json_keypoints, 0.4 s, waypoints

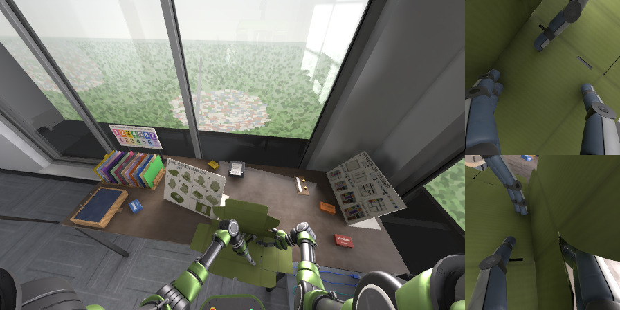R 451 -177 42, 48 78 -39, 85 -31 42, 51, tips 0 -55 152, 12 14 146, -12 13 147. L 377 -91 20, 16 -34 -93, -94 -35 -3, 126, tips 0 73 146, 12 -74 147, -12 -72 147. Base. Camera 114 -3 973, 73 -1 -69, -2 -100 0
{"right": {"points": [393.4, -270.6, 89.0, 421.0, -165.6, 26.7, 481.6, -187.8, 56.9], "thumb": [0.0, -54.9, 152.1], "index": [11.5, 14.0, 146.3], "middle": [-11.5, 12.9, 146.5]}, "left": {"points": [358.3, -49.7, 131.0, 308.9, -116.7, 17.7, 445.6, -65.1, 22.0], "thumb": [0.0, 72.9, 146.4], "index": [11.5, -74.1, 146.5], "middle": [-11.5, -71.8, 147.0]}, "base": [0.0, 0.0, 0.000]}

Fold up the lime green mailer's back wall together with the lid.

{"right": {"points": [387.2, -223.7, 86.8, 416.7, -119.2, 25.1, 475.4, -141.1, 55.1], "thumb": [0.0, -55.6, 152.0], "index": [11.5, 9.1, 144.7], "middle": [-11.5, 12.8, 146.2]}, "left": {"points": [354.6, -2.8, 126.7, 302.7, -70.1, 14.8, 439.2, -18.1, 15.6], "thumb": [0.0, 73.9, 146.4], "middle": [-11.5, -65.7, 149.0]}, "base": [0.1, -0.1, -0.001]}
